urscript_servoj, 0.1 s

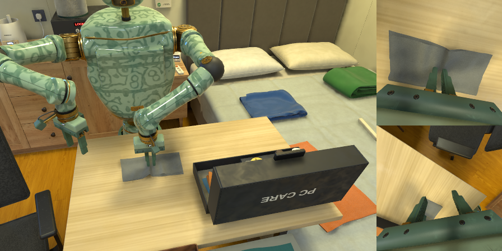R joints 117 44 -109 104 -109 96 -107, 501 -217 180, 0 0 -100, -71 -70 0, 61. L joints 102 10 -118 93 -110 73 -121, 463 24 22, 0 0 -100, -4 -100 0, 11. Torso joints 271. Base. Camera 1301 -11 811, -79 17 -59, 21 98 0
servoj([2.0477, 0.7725, -1.9020, 1.8128, -1.9055, 1.6810, -1.8645]) # right
rq_move(114) # right
servoj([1.7772, 0.1820, -2.0577, 1.6147, -1.9244, 1.2775, -2.1070]) # left
rq_move(229) # left
set_torso([0.271])
set_base([0.000, 0.000, 0.0000])

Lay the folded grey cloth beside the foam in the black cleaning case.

servoj([2.0468, 0.7721, -1.9023, 1.8117, -1.9056, 1.6804, -1.8649]) # right
servoj([1.7939, 0.1925, -2.0506, 1.6379, -1.9256, 1.2795, -2.0975]) # left
rq_move(180) # left
set_base([0.000, 0.000, 0.0005])
